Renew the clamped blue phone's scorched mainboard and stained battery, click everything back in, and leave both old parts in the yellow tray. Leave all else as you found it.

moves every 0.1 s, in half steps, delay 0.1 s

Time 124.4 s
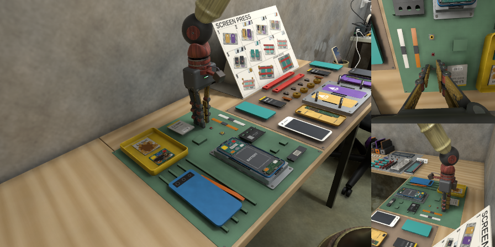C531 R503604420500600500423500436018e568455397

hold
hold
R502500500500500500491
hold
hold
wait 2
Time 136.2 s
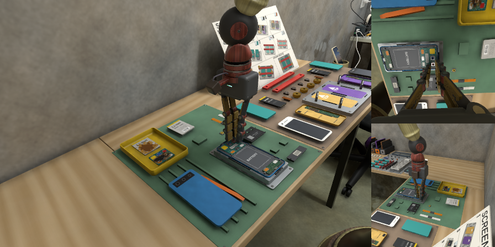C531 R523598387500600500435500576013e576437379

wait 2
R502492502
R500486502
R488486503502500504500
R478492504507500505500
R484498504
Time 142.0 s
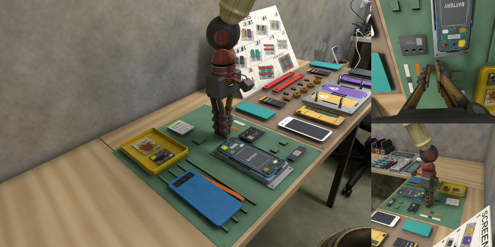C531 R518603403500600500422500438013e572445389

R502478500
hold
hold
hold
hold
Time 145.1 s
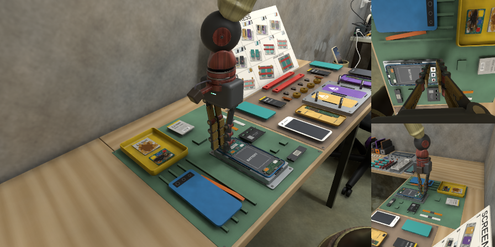C531 R513598378500600500435500576017e571441373

R502484502500500502500
R500486516502500504500
R499492528505500506500
R500498522505500506500
R501502508
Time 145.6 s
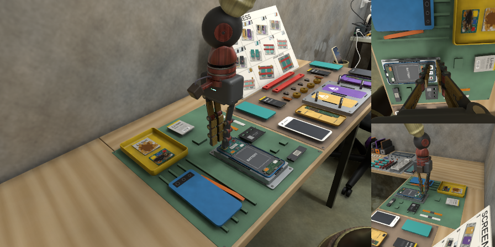C531 R512596381498600502435497576017e573439374

R502504502
R504504500
R506504499
R506506499
hold
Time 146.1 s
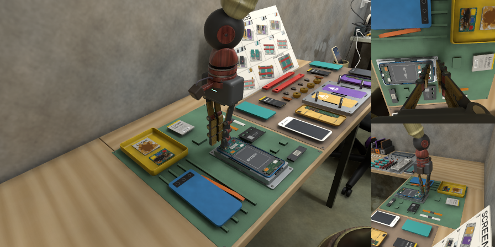C531 R512597382497600503435496576017e572440374

hold
R504504502
hold
hold
R504500502
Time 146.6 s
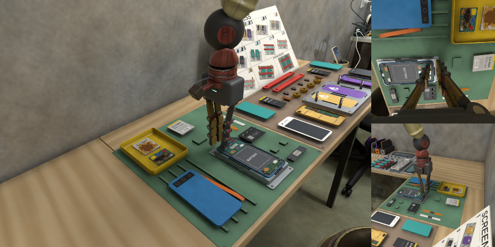C531 R512598382497600503435496576017e572440374

R502494502
R502490502
R500484502500498500540
R493482513500478498540
R483482526502458498540
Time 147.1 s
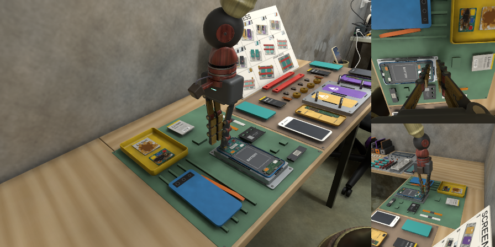C531 R512596382497600503433496575017e573439375

R471486542502442498540
R461490551500434498540
R458492555500430498500
R456492555500428498500
R458494553502428498500
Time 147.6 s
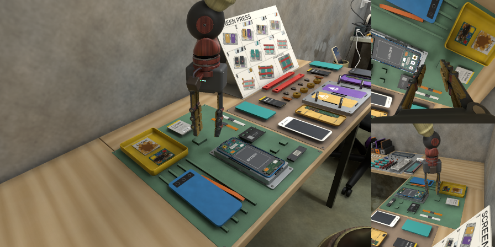C531 R502594394498600502404498527052e570443382

R458498555502430498500
R458504555500430498500
R458506555500430498500
R461508551500432500500
R467510544500436500500
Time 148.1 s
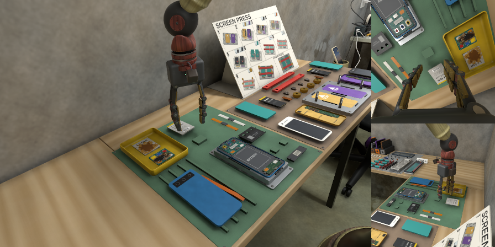C531 R490595408500600500407500464062e565454390

R476512533500444500500
R484510522500454502500
R493504513500474502500
R501498506500490502500
hold
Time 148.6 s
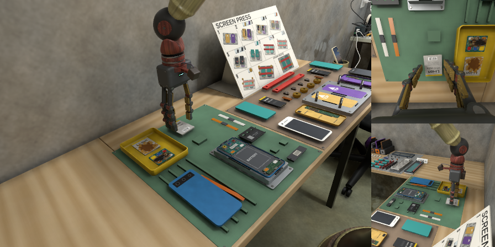C531 R485599414500600500427500431062e563459393

hold
R500508500
R500520502500500500500
R502520502
R502510502
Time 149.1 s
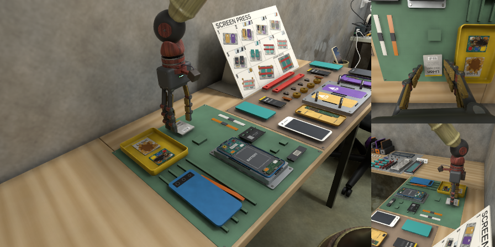C531 R485601414500600500428500431062e562462393

R502500500
hold
R504496500500500500489
hold
hold
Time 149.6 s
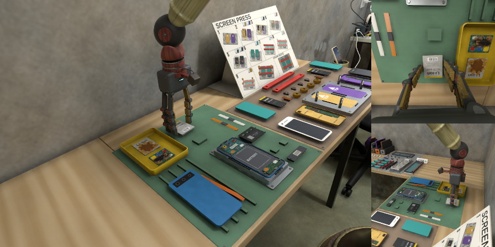C531 R485603414500600500428500431062e562463393

R502496502
hold
hold
hold
R502492500500500500495
R502486500
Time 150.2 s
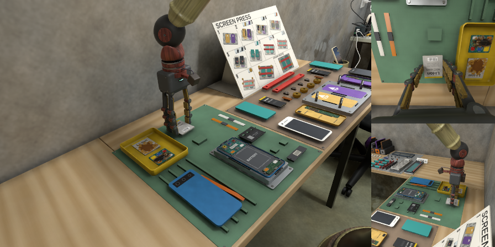C531 R485603414500600500428500431055e562463393

R502476502
R504472502
R504478502
hold
hold
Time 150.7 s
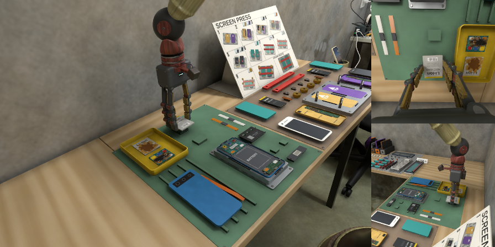C531 R485598414500600500428500431055e563460393

hold
R518490484
R540482463
R560478441500502500500
R572480427500504500500
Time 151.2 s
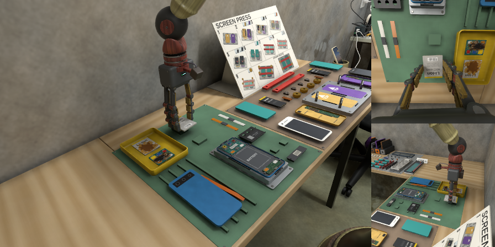C531 R490597409500600500428500431055e565452389

R578484423
R578488425498502498500
R578492425498502498500
R578494425498504498500
R578496425
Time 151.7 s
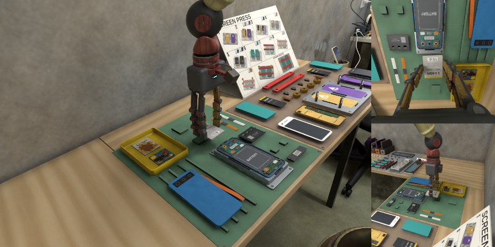C531 R509594389499600500426500433055e573438378

R576498425
R571502430500502500500
R563504438
R549508454498502498500
R533510468498502498500
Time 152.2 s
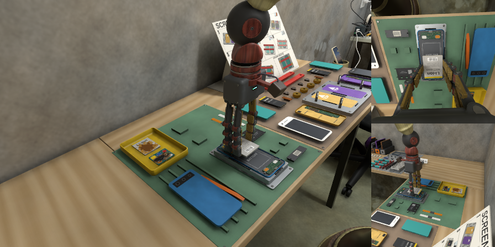C531 R527595371499600501424500435055e578433368

R516512484
R507514495
R502510502
R502504502500500500510
R502500500500500502506
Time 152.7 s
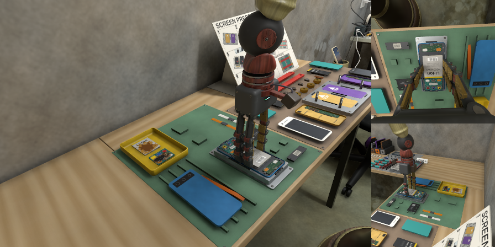C531 R530598368500600500424500435055e577435367

hold
R502498500500500500500
hold
hold
hold
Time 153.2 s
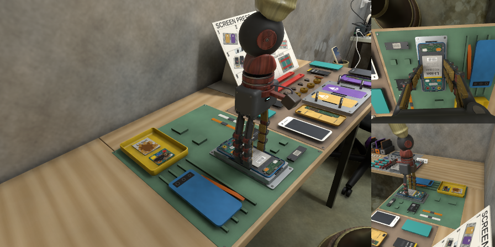C531 R530599368500600500424500435061e577435367

hold
R502490502
R502484502500500500490
R502484502500500500479
hold
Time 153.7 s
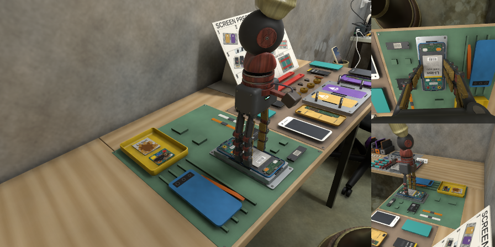C531 R530597368500600500424500435061e578433367

hold
hold
hold
hold
R502496500
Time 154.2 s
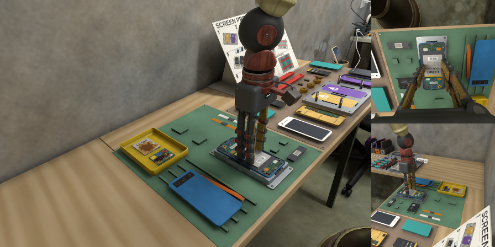C531 R530597368500600500424500435040e578433367

hold
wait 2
Re484504504
R502498502
R502500502
R502502502
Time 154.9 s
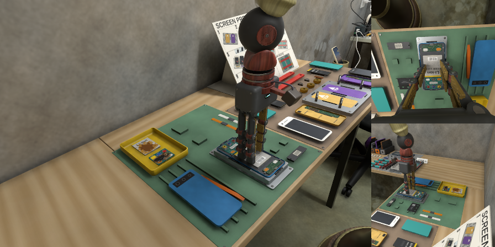C531 R530597368500600500424500435040e577433367

R504504502
R504506502
R504510502
R506514501
hold
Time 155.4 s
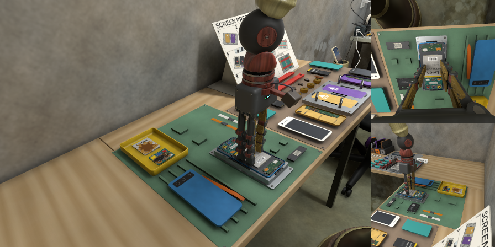C531 R530598368500600500424500435040e577434367

hold
hold
R504504502
R502498500
R502490500
R503484506500500502490
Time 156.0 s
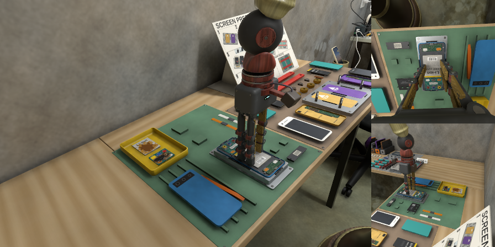C531 R530598368501600500424501435040e577434367

R503482526500500502478
R500484552
R497488581
R496492603
R495498611
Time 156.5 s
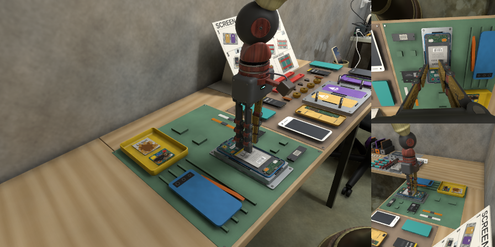C531 R529595380500600500424500435023e578432377

R495500611
R496500609
R496500609
R495510601
R496522591
